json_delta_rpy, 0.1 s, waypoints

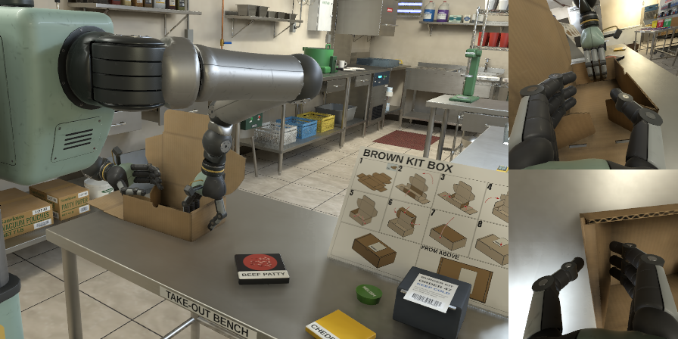R 490 -92 35, 0 15 -99, 4 99 15, 38, tips 0 -23 145, 23 32 147, 0 33 147, -23 33 147. L 505 113 90, -3 -100 -6, -97 4 -25, 52, tips 0 36 145, 23 -34 147, 0 -34 146, -23 -35 147. Base. Camera -472 -739 546, 85 44 -30, 47 -88 5

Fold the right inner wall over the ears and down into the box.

{"right": {"position": {"x": 1.4, "y": -7.9, "z": 0.5}, "rotation": {"roll": 11.3, "pitch": -0.7, "yaw": -0.1}, "grip": 0.23, "thumb": {"thumb_x": 0.0, "thumb_y": 9.0, "thumb_z": 0.0}, "index": {"index_x": 0.0, "index_y": -1.0, "index_z": -1.0}, "middle": {"middle_x": 0.0, "middle_y": -1.0, "middle_z": 0.1}, "ring": {"ring_x": 0.0, "ring_y": -2.1, "ring_z": 0.0}}, "left": {"position": {"x": -3.1, "y": 1.4, "z": -13.5}, "rotation": {"roll": 0.5, "pitch": 1.3, "yaw": -0.1}, "grip": 0.46, "thumb": {"thumb_x": 0.0, "thumb_y": 5.9, "thumb_z": 0.8}, "index": {"index_x": 0.0, "index_y": -0.1, "index_z": 0.1}, "middle": {"middle_x": 0.0, "middle_y": -0.4, "middle_z": 0.1}, "ring": {"ring_x": 0.0, "ring_y": 1.3, "ring_z": -1.1}}, "base": {"forward": 0.0, "left": -0.1, "turn_left": 0.0}}
